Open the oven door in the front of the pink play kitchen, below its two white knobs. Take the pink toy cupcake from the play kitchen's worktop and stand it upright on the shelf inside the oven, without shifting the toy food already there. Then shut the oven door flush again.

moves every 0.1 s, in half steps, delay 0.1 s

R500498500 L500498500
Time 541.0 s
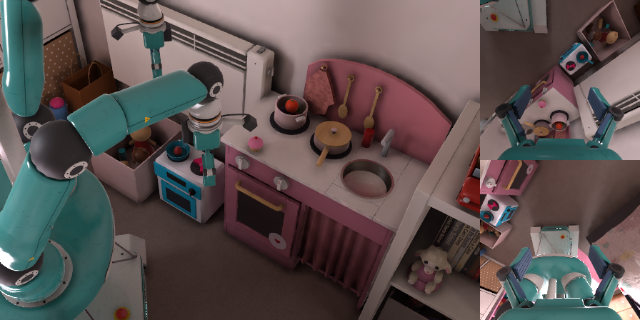C547 R482704437500600500518500402096e428644390 L444713537500600500482500598096e377641516

R500500500 L500500500
R500508500e500510500 L500508500e500510500
R498518500e500522500 L498518500e500522500
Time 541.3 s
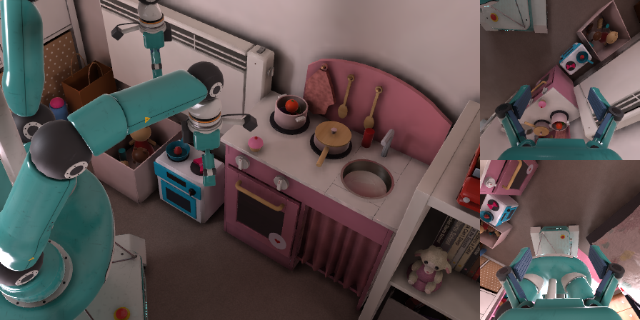C547 R483704437500600500518500402096e429644390 L444713537500600500482500598096e377641516

R498530500e500534500 L498530500e498534500
R500538500e500540500 L500538500e500540500
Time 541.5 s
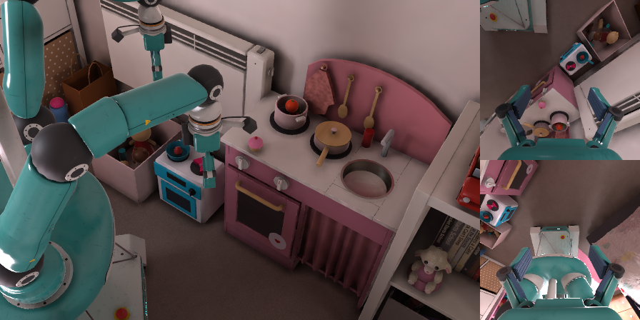C547 R483706437500600500518500402096e429646390 L444716537500600500482500598096e377643516

R500546500e500542500 L500546500e502542500
R500550500e500542498 L500550500e502542500
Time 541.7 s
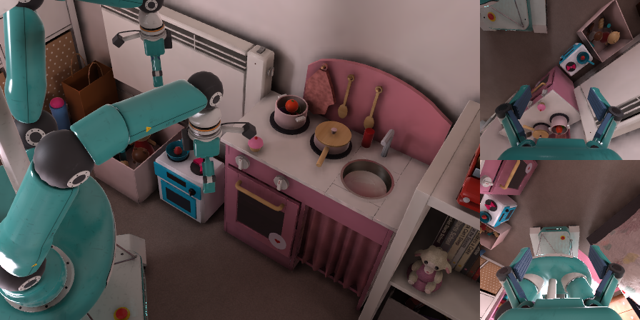C547 R482711437500600500518500402096e429650390 L444720537500600500482500598096e377647516

R498544500e500542500 L498544500e500542500
R498538500e500542500 L498538500e500542500
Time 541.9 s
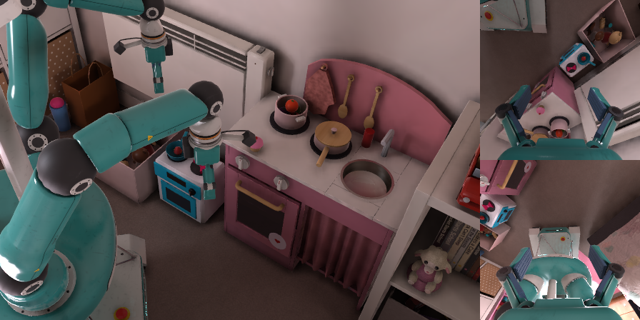C547 R483716437500600500518500402096e429655390 L444726537500600500482500598096e377652516

R500536500e500542500 L500536500e500542500
R500538500e500542500 L500540500e500542500
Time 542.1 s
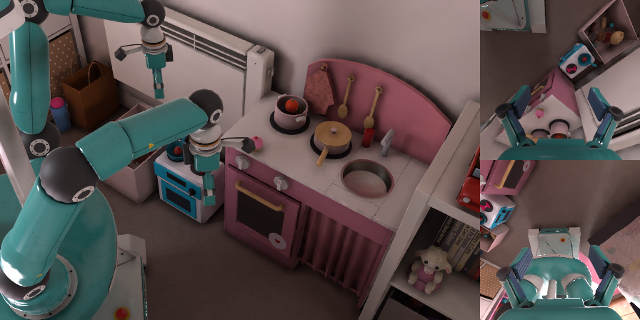C547 R482721437500600500518500402096e429660390 L444730537500600500482500598096e377656516

R500540500e500542500 L500542500e500542500
R498538500e500542500 L500538500e500542500
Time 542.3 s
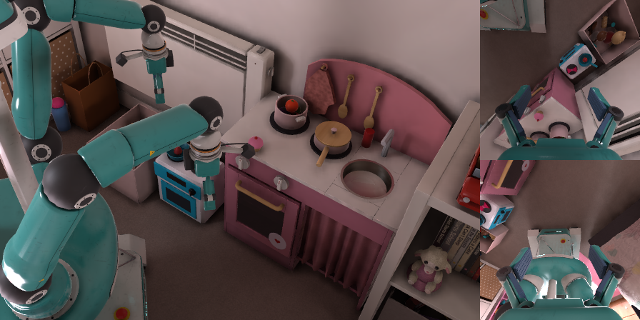C547 R483726437500600500518500402096e429664390 L444735537500600500482500598096e377661516

R500538500e500542500 L500538500e500542500
R500540500e500542500 L498540500e500542500
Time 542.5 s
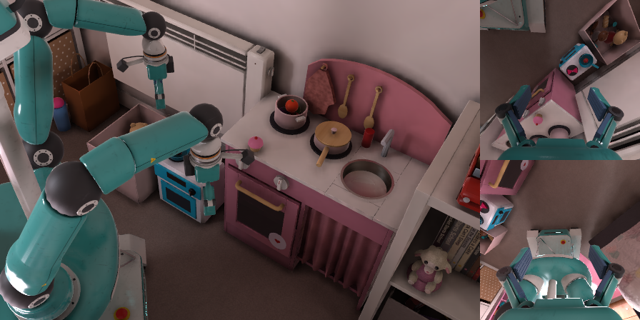C547 R482730437500600500518500402096e429669390 L444740537500600500482500598096e377666516

R500542500e500542500 L498540500e500542500
R498540498e500542500 L500540500e500542500
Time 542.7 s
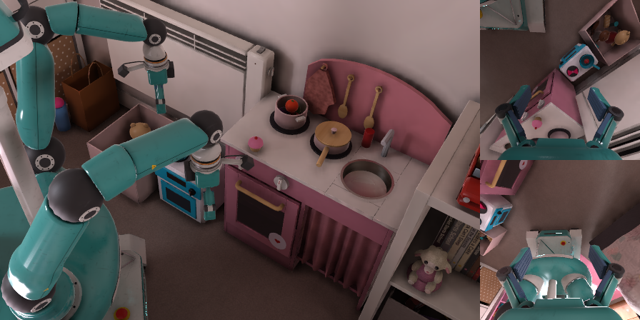C547 R483735437500600500518500402096e429673390 L444744537500600500482500598096e377670516

R498538498e500542500 L500538500e500542500
R500538500e500542500 L500538500e500542500
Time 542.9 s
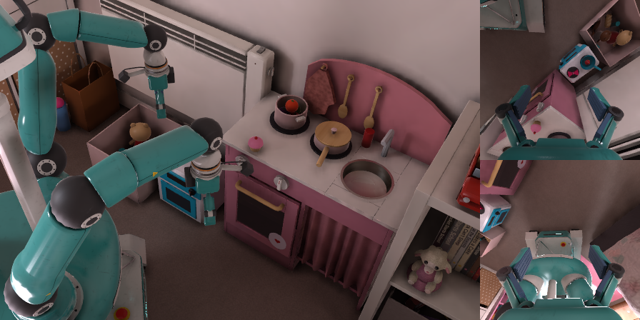C547 R482740437500600500518500402096e429678390 L444749537500600500482500598096e377675516

R500538500e500542500 L500538500e500542500
R500538500e500542500 L500538498e500542500
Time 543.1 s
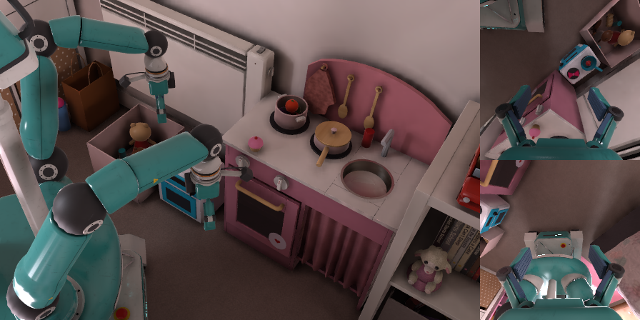C547 R482744437500600500518500402096e429682390 L444753537500600500482500598096e377679516

R498538500e500542500 L498538498e500542500
R500540500e500542500 L498540500e500542500
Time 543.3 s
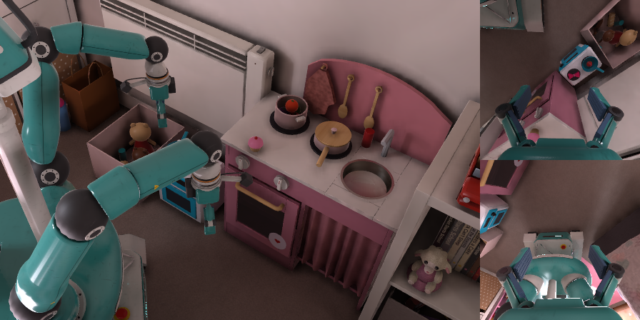C547 R483748437500600500518500402096e429687390 L444758537500600500482500598096e377684516

R500536500e500542500 L500536500e500542500
R500530500e500542500 L500528500e498542500
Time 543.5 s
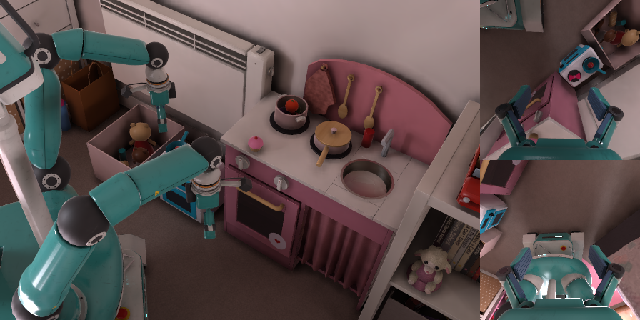C547 R482753437500600500518500402096e429692390 L444762537500600500482500598096e377688516

R498518500e498532502 L500518500e498532500
R498508500 L500508500
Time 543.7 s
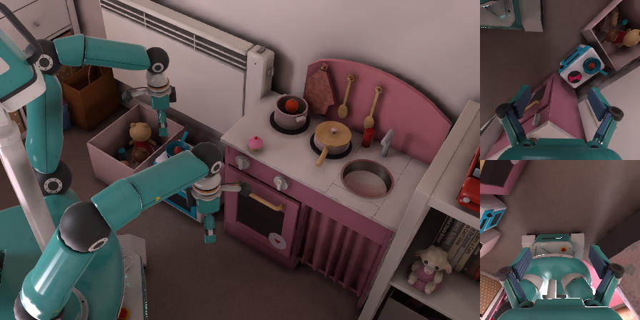C547 R483757437500600500518500402096e429696390 L444766537500600500482500598096e377693516

R500500500
hold
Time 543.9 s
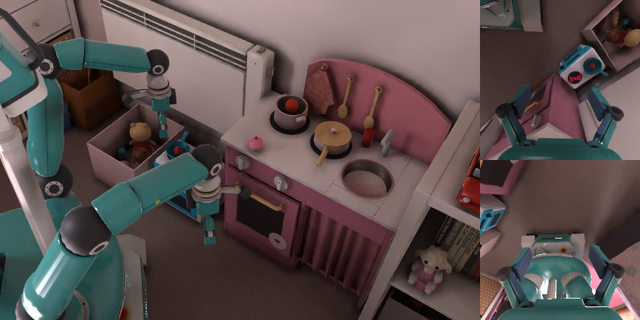C547 R482758437500600500518500402096e428698390 L444767537500600500482500598096e377695516

hold
hold
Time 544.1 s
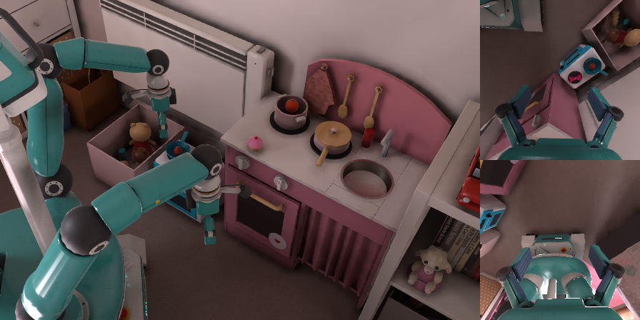C547 R482758437500600500518500402096e428698390 L444767537500600500482500598096e377695516

R503510508506504494496 L513498491508498501500
R509524519513508487491 L526496478518494499496
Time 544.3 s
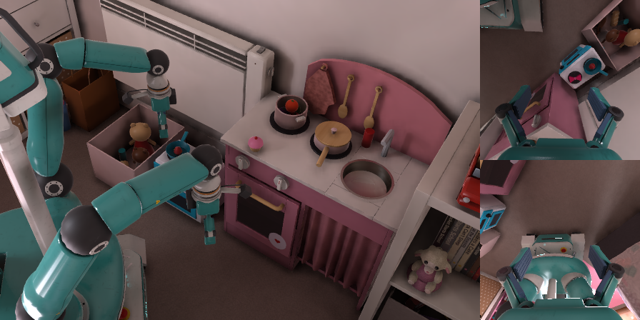C547 R483758437500600500518500402096e428698390 L444767537500600500482500598096e377695516

R514538527517510481500 L538496469524490498500
R518544533524512478491 L547496465528488496494
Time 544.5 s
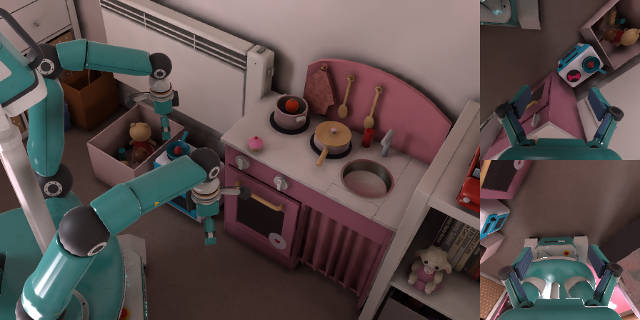C547 R483761439504600504515504401090e428697389 L447767535500600506480494598096e378695515

R521548538528514478500 L553496466531488492500
R521546540528516480492 L551494468529488488500
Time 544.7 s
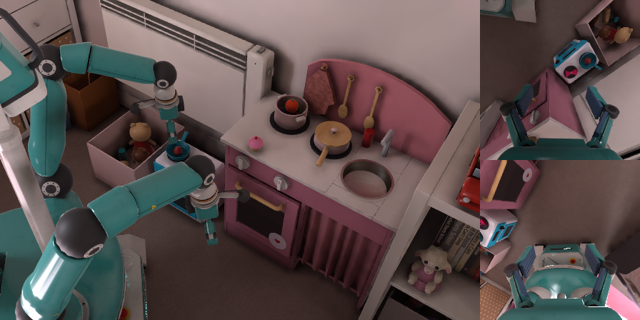C547 R485766443513598512511511401082e426697387 L452767531500599517476484596090e381695515

R521546542529514482500 L550494470527486484500
R523546542531514484493 L550496472525486482497
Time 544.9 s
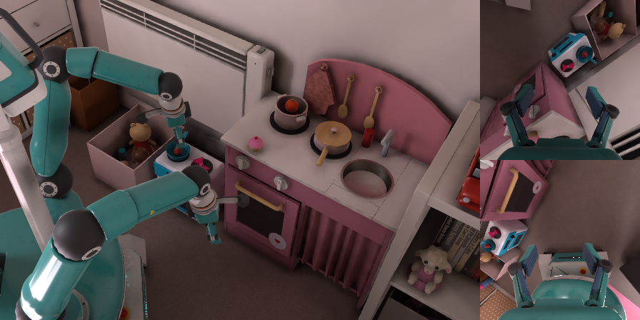C547 R488771447521596521506520402076e426697386 L457766528503596528471474592090e385695513

R525546542533516486500 L550496474524486480500
R525546546533516488494 L550494478522486478500
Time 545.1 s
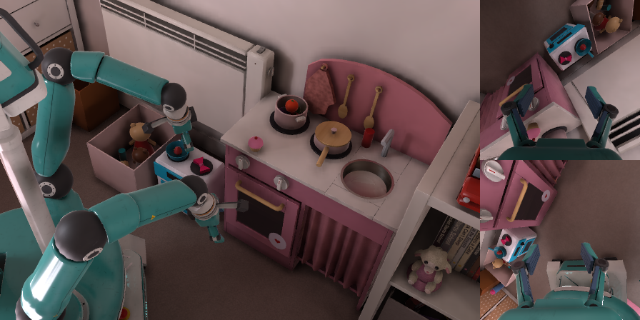C547 R490776452527591530503531405070e427697386 L463766525508592538464467587087e389695511

R525546546533514492500 L550494478520486475500
R525544546535514495494 L550494480518486473496
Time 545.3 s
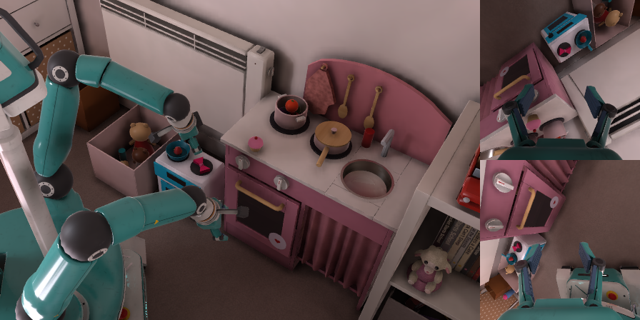C547 R493782457533586539499542409064e430699387 L469766522513588546457463582087e393695509

R525544546535514495500 L550494480516486473500
R527542546535514495494 L550494482514488471500
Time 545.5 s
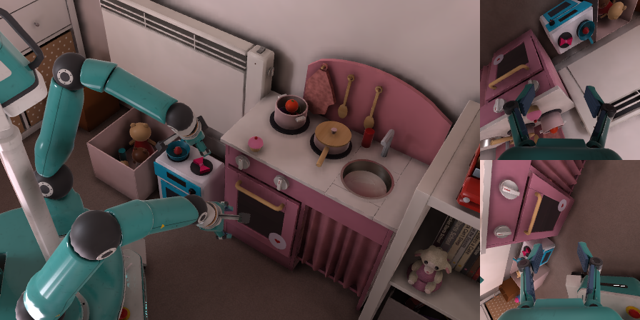C547 R496787462537580548495553415059e434701389 L474765520518583553449462577083e397696507

R527542546536512497500 L549494484512488471500
R527540546536512497494 L547494484510488469497
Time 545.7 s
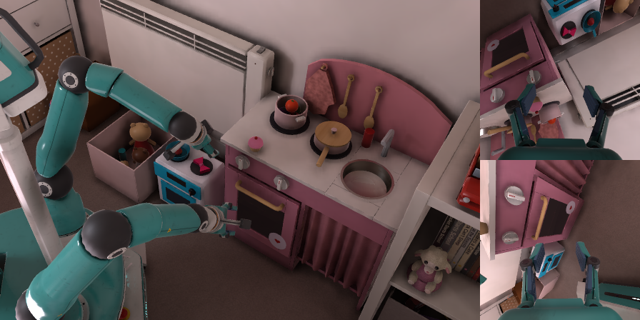C547 R498791467541573555492563423053e438704392 L480765518524578558441464572083e401696505

R527540546536512499500 L549494486510490469500
R527538546536512499495 L549494488509490467500
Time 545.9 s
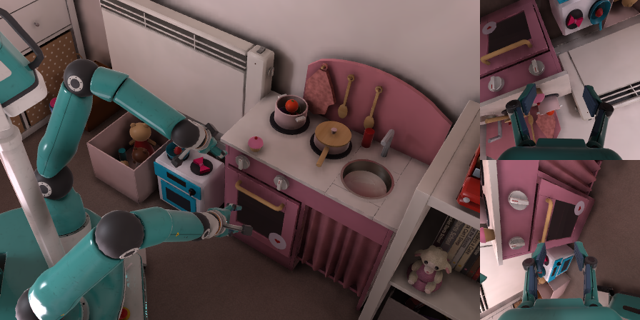C547 R501796472544564563489573433048e443708395 L485764516529572563434468568080e404697503

R527536546536510497500 L549494488505490466500
R527534546536510497496 L547494488503490466497
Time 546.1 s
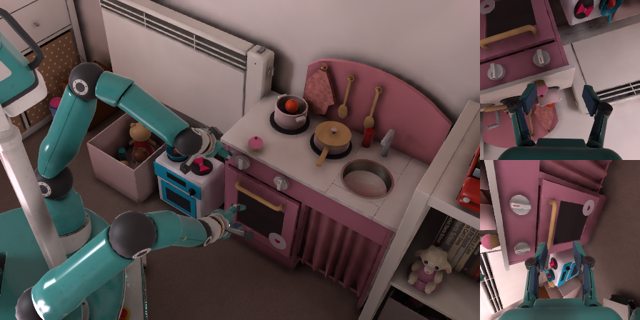C547 R504800477547555569486581444043e449714399 L490764515535566566428474564080e408698501

R527534544536510499500 L549494490503492466500
R525534542534508497500 L549494492502492468500
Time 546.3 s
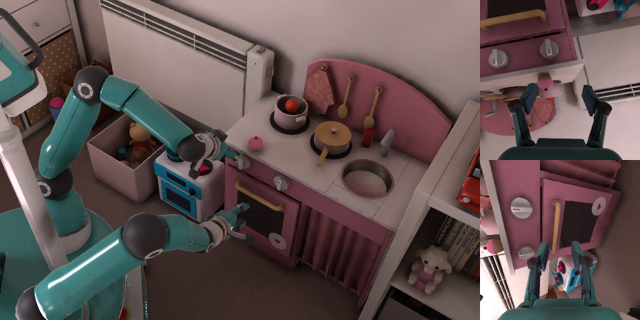C547 R507804482550545574485588456039e454720403 L496764514541561568423482561077e411699499

R521526536530506496500 L541494493500494472500
R516518527524506498500 L531496494500496478500
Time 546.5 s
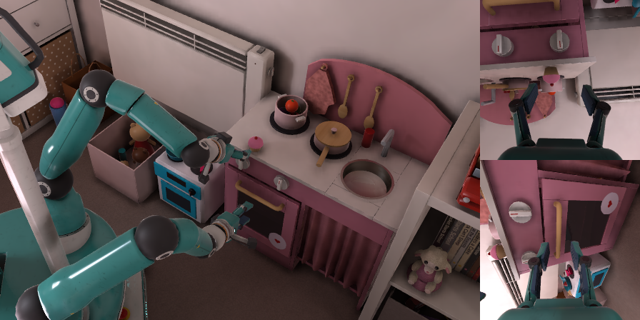C547 R510808486553535577485593468039e458728407 L501763513545555570419491559077e415701498

R509508515 L516496497499498488500
R502502504504500498497
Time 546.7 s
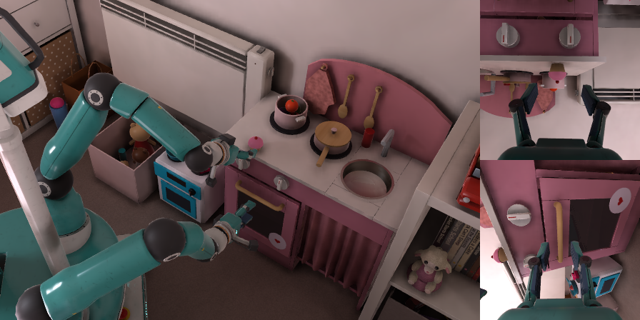C547 R512811490555527579485596477039e461734410 L505763512549551571418499557077e417702497

hold
hold
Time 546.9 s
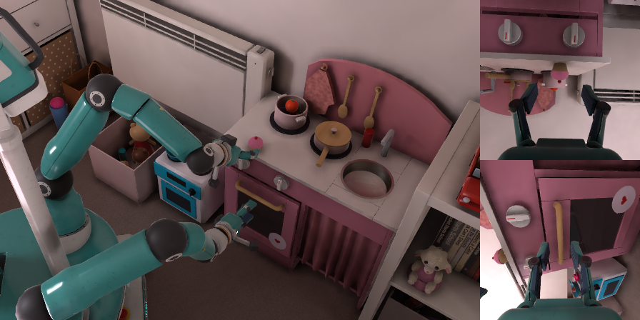C547 R512811490555526579485597479039e461735410 L506763512549550571418500557077e417703497

R500498500
hold
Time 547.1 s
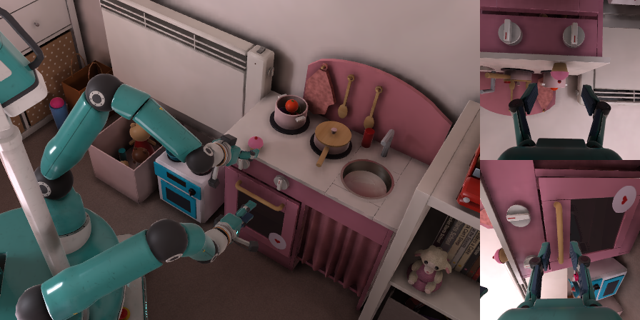C547 R512811490555526580485597479036e461735410 L505763512549550571418500557077e417703497

hold
hold
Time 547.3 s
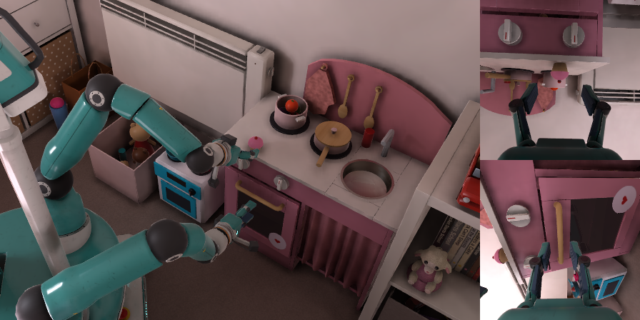C547 R512811490555526580485597479036e461735410 L505763512549550571418500557077e417703497

hold
R500496500 L498496500
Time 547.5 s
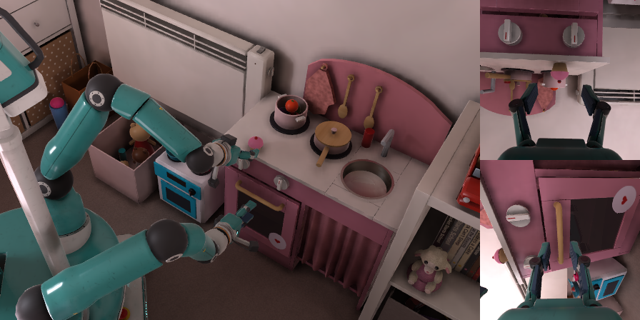C547 R512811490555526580485597479036e461735410 L505763512549550571418500557077e417703497

R500494502 L498494500
hold
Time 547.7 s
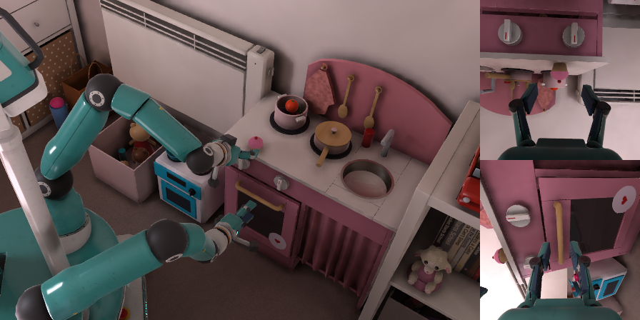C547 R512811490555526580485597479036e461735410 L505763512549550571418500557077e417702497

hold
hold
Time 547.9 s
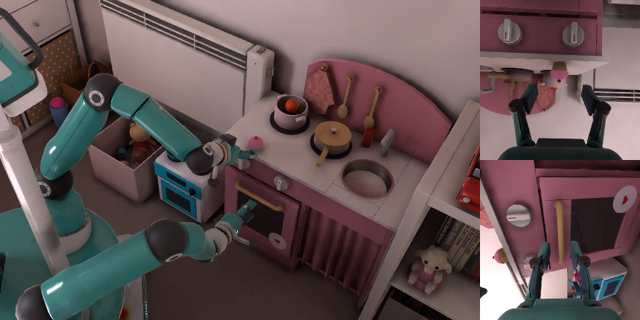C547 R512811490555526580485597479036e461735410 L505763512549550571418500557077e417702497

R507500509 L507504511
R514504521 L514512521
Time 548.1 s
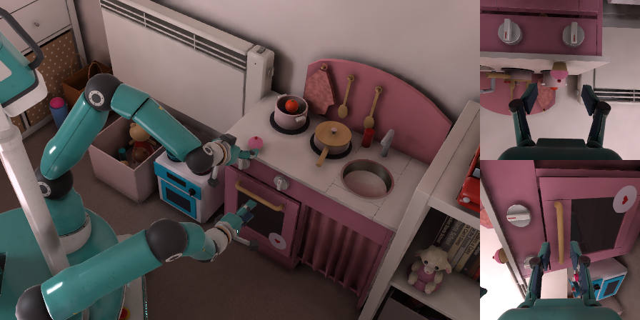C547 R512811490555526580485597479036e461735410 L505763512549550571418500557077e417702497

R522508532 L522522532
R525508536 L527524538
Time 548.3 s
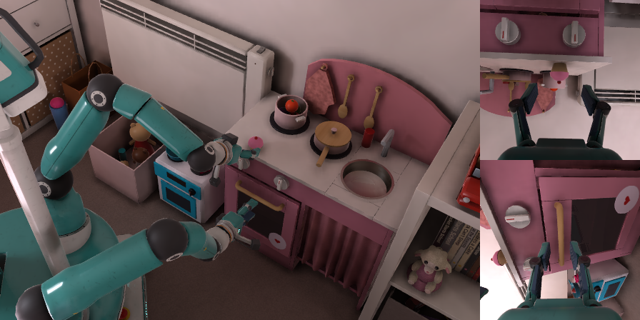C547 R513811492555526580485597479036e462737412 L506764513549550571418500557077e418703497

R527510540 L529526542
R527508538 L529524540
